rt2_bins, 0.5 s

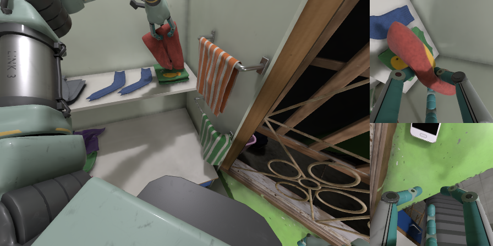R 202 -377 887, 0 0 -100, -94 34 0, 44, tips 0 -30 146, 26 15 146, -26 15 147. L 693 369 1395, 62 16 -77, 61 52 60, 21, tips 0 12 148, 19 -12 146, -19 -12 147. Base. Head 22 48. Camera 98 29 1538, 62 25 -74, 37 -93 0

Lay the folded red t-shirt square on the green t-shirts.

0 128 128 128 128 128 128 176 128 128 128 128 128 128 128 128 128 146 124 140 137 130 134 221 128 128 128 128 128 128 128 128 128 128 128 128 128 128
